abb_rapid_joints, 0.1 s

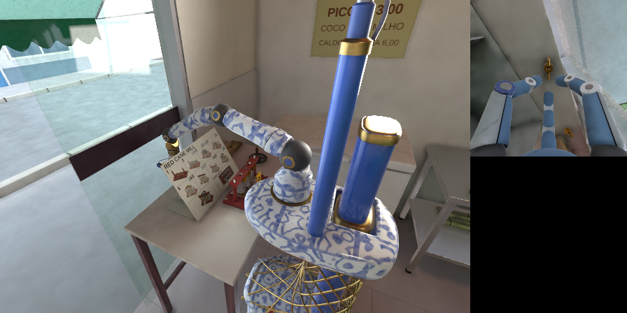R joints 11 69 19 55 -21 59 58, 678 -34 51, 0 0 -100, 63 -78 0, 26, tips 0 -21 146, 18 11 147, -18 10 147. Torso joints 591. Base. Camera -73 686 772, 41 -75 -53, -89 -46 -4
MoveAbsJ [11.3,69.0,18.6,54.6,-20.5,59.0,57.7], vmax, fine, tool0;
g_MoveTo 25.8;
Set_thumb [0.0,-21.2,146.4];
Set_index [18.2,10.7,146.6];
Set_middle [-17.8,10.1,146.8];
Set_torso [590.9];
Set_base [0.0,0.0,0.0];

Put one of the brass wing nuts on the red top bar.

MoveAbsJ [11.2,70.7,18.1,54.2,-20.6,57.6,57.6], vmax, fine, tool0;
g_MoveTo 25.9;
Set_thumb [0.0,-21.8,147.0];
Set_index [18.4,10.9,146.7];
Set_middle [-18.1,10.3,146.9];
Set_base [0.0,0.1,0.0];
